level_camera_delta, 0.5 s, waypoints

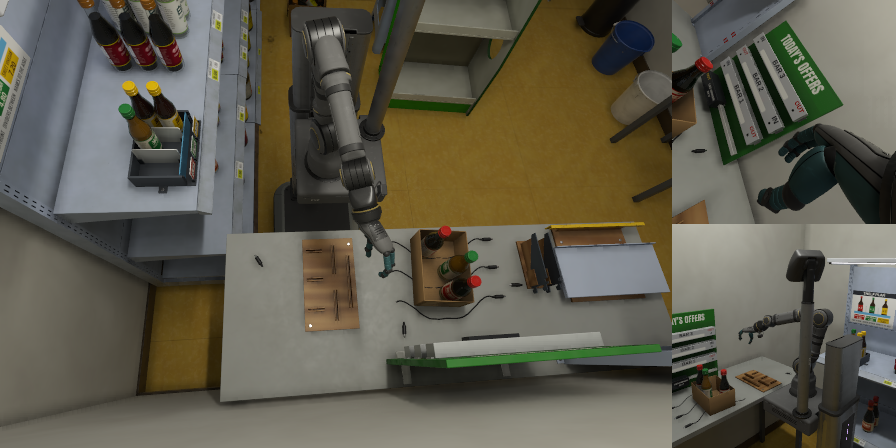R 172 806 211, -1 91 -41, 51 -35 -79, 47, tips 13 10 105, 18 69 105, 4 69 106. Base. Camera 1098, 9 93 35, 100 -9 0

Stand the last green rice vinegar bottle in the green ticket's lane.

R712526527499449498500t500500500i500501500m500500500 B500500500
